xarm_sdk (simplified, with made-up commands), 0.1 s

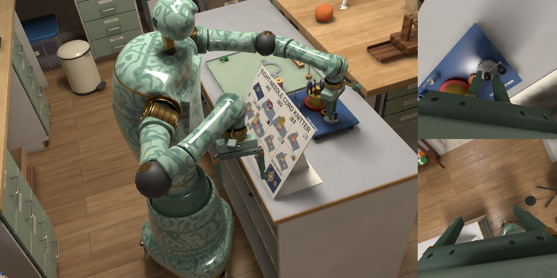R 345 -399 283, 10 -41 -91, -96 -26 1, 110. L 637 128 88, 0 0 -100, -51 -86 0, 24. Base. Camera 482 -1248 1241, -18 71 -68, 98 13 -12
right.set_servo_cartesian([344.8, -399.2, 283.1, 179.2, -24.6, -74.3])
right.set_gripper_position(850)
left.set_servo_cartesian([636.9, 128.2, 88.3, -180.0, 0.2, -30.5])
left.set_gripper_position(187)
base.move(0.0, 0.0, 0.0)

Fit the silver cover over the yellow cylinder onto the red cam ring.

right.set_servo_cartesian([344.5, -399.0, 283.1, 179.2, -24.6, -74.3])
left.set_servo_cartesian([636.3, 128.2, 95.0, -179.9, 0.2, -30.5])
base.move(0.1, -0.1, 0.0)
